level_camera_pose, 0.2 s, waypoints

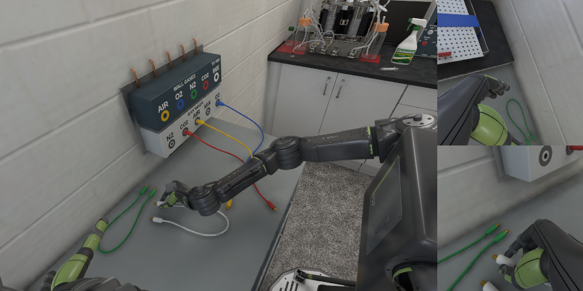R -217 648 448, -71 70 -9, -12 0 99, 4, tips 16 33 124, 16 59 126, 6 45 63, -11 43 56, -22 42 51. L -236 352 152, -30 37 88, 68 -56 47, 96, tips 15 12 123, 21 -106 124, 4 -106 125, -13 -107 122, -28 -104 102. Base. Camera 694, -3 66 75, 100 4 0
R446662362429570491488500599004t500500500i500500500m500500500r500500500l500500500 L441588288470537588568444547096t500500500i500500500m500500500r500500500l500500500 B500500500

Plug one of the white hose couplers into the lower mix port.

R447659361427568491489501599000t502515495i502485495l501499500
